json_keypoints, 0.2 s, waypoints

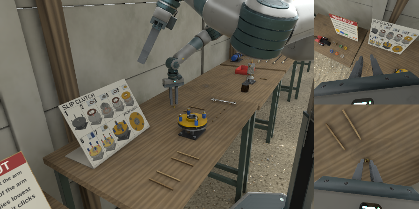R 605 -393 32, 0 0 -100, 94 35 0, 22. L 674 263 467, 48 1 -88, 2 -100 0, 28. Base. Camera 544 1033 628, 11 -91 -39, -99 -10 -5
{"right": {"points": [604.9, -392.6, 152.3, 585.1, -399.9, 32.3, 624.9, -385.2, 32.3]}, "left": {"points": [616.8, 261.8, 571.9, 674.9, 239.6, 466.5, 673.8, 287.4, 466.7]}, "base": [0.0, 0.0, 0.000]}

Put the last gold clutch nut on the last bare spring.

{"right": {"points": [605.1, -390.4, 139.3, 585.6, -398.3, 19.3, 624.9, -382.2, 19.3]}, "left": {"points": [616.7, 261.8, 572.0, 674.8, 239.6, 466.6, 673.8, 287.4, 466.8]}, "base": [0.0, -0.1, 0.000]}
